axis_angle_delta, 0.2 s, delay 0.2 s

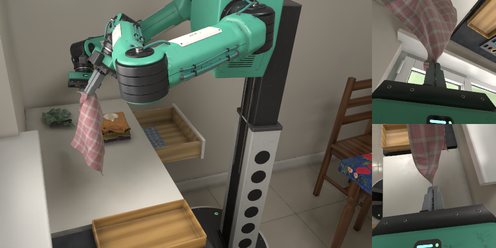R 545 -33 1042, 1 63 -77, 98 16 14, 2. L 520 141 1181, 53 18 -83, -43 90 -8, 2. Base. Camera 491 1159 1633, -23 -84 -49, -97 22 7

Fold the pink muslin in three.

right position: 0.9 -0.6 1.2; rotation: -0.92 -0.33 -0.20 9.0; gripper: 0.3
left position: 0.6 1.7 -1.6; rotation: -0.20 0.19 0.96 15.2; gripper: 0.0
